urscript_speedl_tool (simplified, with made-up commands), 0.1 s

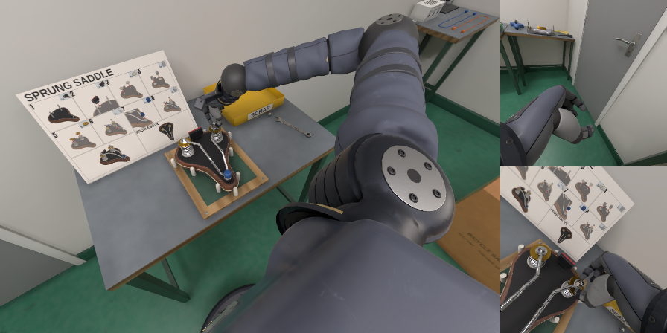R -119 484 536, 0 100 0, -71 0 71, 10, tips 16 29 124, 16 64 126, 6 45 75, -10 40 67, -21 39 59. L -566 482 6, -32 67 67, 90 0 43, 19, tips 15 -23 125, 15 -70 125, 7 -44 74, -10 -41 66, -21 -39 60. Base. Head -50 53. Camera 1412, 0 80 59, 100 0 0

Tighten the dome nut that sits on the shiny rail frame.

right: speedl(in_tool([0.000, 0.000, 0.000, 0.00, 0.00, 0.00]), a=5)
right: rq_move(242)
right: set_thumb([-0.034, 0.027, 0.000])
right: set_index([0.040, -0.021, 0.000])
right: set_middle([0.000, 0.000, 0.000])
right: set_ring([0.000, 0.000, 0.000])
right: set_little([0.000, 0.000, 0.000])
left: speedl(in_tool([0.000, 0.000, 0.000, 0.00, 0.00, 0.00]), a=5)
left: rq_move(203)
left: set_thumb([0.000, 0.000, 0.000])
left: set_index([0.000, 0.000, 0.000])
left: set_middle([0.000, 0.000, 0.000])
left: set_ring([0.000, 0.000, 0.000])
left: set_little([0.000, 0.000, 0.000])
set_base([0.000, 0.000, 0.00])
set_head([0.00, 0.00])
